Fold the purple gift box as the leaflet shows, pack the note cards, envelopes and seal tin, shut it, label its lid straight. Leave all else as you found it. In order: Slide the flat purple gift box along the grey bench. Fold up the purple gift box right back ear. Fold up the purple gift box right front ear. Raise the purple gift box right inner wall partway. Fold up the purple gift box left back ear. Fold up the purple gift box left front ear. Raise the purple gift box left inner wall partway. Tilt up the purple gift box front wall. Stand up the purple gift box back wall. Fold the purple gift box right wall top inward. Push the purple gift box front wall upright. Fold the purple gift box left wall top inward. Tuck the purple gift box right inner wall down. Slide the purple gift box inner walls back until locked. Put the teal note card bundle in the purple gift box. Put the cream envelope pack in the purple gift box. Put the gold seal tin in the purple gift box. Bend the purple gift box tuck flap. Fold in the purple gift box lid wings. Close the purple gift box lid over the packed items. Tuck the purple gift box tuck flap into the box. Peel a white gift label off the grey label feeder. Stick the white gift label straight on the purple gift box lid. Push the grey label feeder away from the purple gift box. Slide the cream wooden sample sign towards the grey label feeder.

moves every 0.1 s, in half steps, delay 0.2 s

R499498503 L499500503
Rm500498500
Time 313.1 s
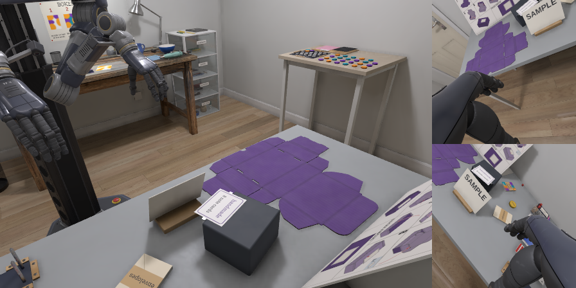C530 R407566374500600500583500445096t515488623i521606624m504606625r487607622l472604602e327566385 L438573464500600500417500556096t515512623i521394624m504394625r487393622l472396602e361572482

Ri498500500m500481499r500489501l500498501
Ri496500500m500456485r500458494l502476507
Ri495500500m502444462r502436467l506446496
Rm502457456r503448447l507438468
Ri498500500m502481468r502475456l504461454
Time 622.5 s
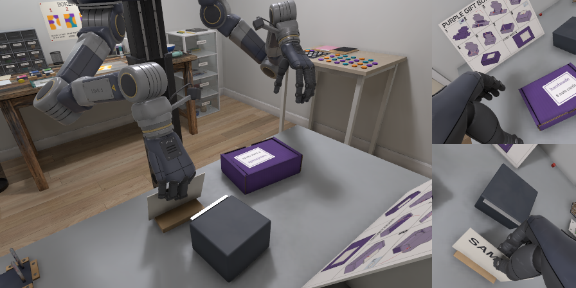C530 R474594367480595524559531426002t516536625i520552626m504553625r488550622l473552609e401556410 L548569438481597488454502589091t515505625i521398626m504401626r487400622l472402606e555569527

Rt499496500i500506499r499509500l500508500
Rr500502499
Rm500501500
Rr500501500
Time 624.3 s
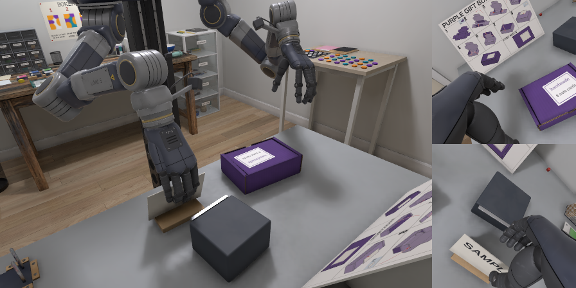C530 R475587366480595524559531426050t515514624i521580625m504579625r488579622l473581609e403553408 L548569438481597488454502589096t515512623i521399626m504394625r487393621l473398604e555569527

R465450499490498491500t501480500i500522500m500522500r500522500l500516495e458490504
R450450503487496488500t500479499m500521500l500515493e443500513
R439450505483496485500i499509499r500510499l499511495
R438450506481498486500i500504499r500506500
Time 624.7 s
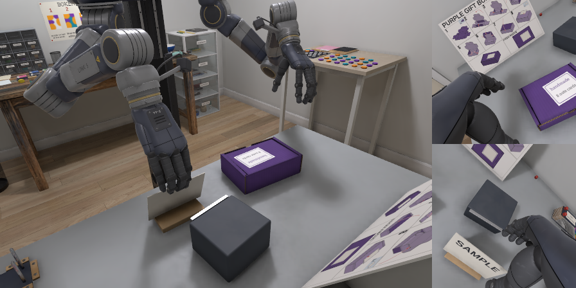C530 R469576364486598517562522425092t515494624i522601626m504600626r488600622l473598605e395550408 L548569438481597488454502589096t515512623i521398626m504394625r487393621l473398603e555569527

R438452506483498485500i500503499
R439452505483496485500r500503500l500501500
R453462506487496488500
R478482505
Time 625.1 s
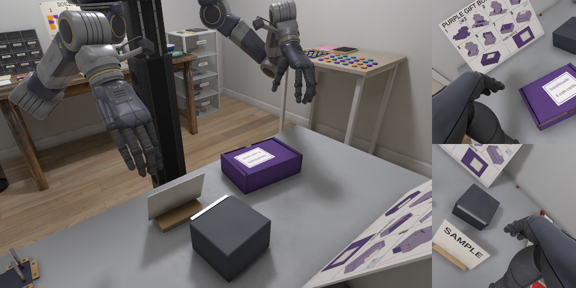C530 R457567364496600505565506424096t515487623i521605625m504606625r487606622l472604603e385553413 L548569438481597488454502589096t515512623i521398626m504394625r487393621l472398603e555569527

hold
hold
hold
hold
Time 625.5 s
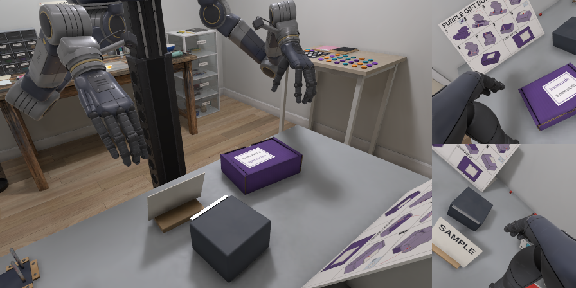C530 R453563364500600500566500425096t515487623i521606624m504606625r487607622l472603603e380555417 L548569438481597488454502589096t515512623i521398626m504394625r487393621l472397603e555569527

hold
L499498507
L499496509
L499496509
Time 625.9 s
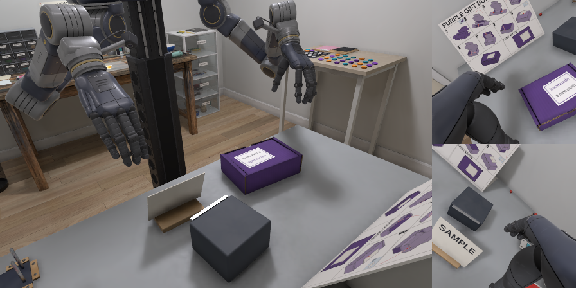C530 R453563364500600500566500425096t515487623i521606624m504606625r487607622l472603603e380555417 L548568439481598488454502589096t515512623i521398625m504394625r487393621l472397603e555569527

hold
hold
hold
hold
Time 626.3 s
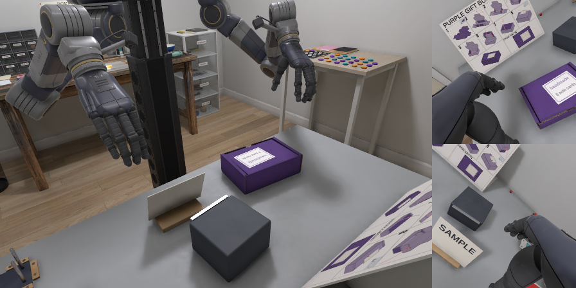C530 R453563364500600500566500425096t515487623i521606624m504606625r487607622l472603603e380555417 L548568439481597488453502588096t515512623i521398625m504394625r487393621l472397603e555569528

hold
hold
hold
hold
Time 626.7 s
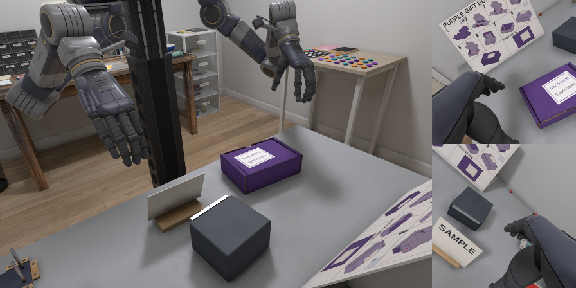C530 R453563364500600500566500425096t515487623i521606624m504606625r487607622l472603603e380555417 L548568439481597488453502589096t515512623i521398625m504394625r487393621l472397603e555569528

hold
hold
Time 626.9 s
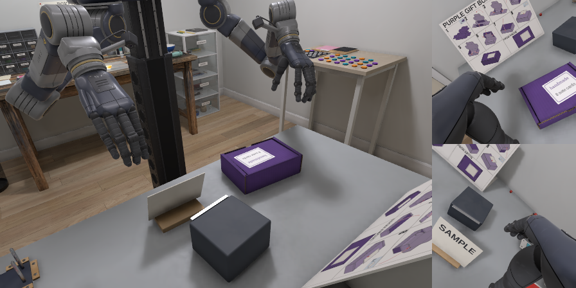C530 R453563364500600500566500425096t515487623i521606624m504606625r487607622l472603603e380555417 L548568439481597488454502589096t515512623i521398625m504394625r487393621l472397603e555569528

hold
hold
hold
hold
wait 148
done
